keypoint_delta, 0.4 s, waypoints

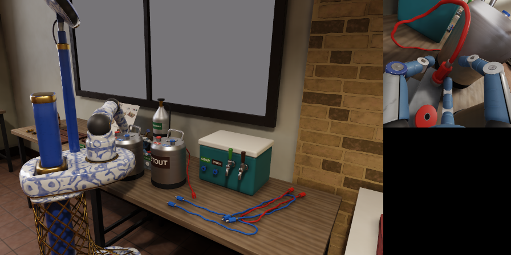R -230 608 1669, 84 20 -51, -52 1 -85, 45, tips 0 -32 145, 26 15 146, -25 16 145. Base. Camera 752, 0 26 96, 100 -1 0

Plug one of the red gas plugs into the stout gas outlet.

R500498505497499488485499486t500501501i501500501m492497502
